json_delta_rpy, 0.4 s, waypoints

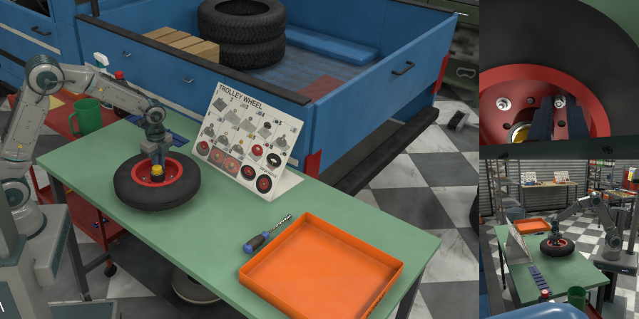R 232 -451 953, 0 0 -100, 69 -72 0, 15. Base. Camera -1163 -579 1939, 82 -9 -57, -10 -99 1

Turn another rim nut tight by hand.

{"arm": {"position": {"x": 0.8, "y": -0.6, "z": 0.1}, "rotation": {"roll": 0.3, "pitch": -0.3, "yaw": 56.0}}, "base": {"forward": 0.2, "left": -0.1, "turn_left": 0.0}}
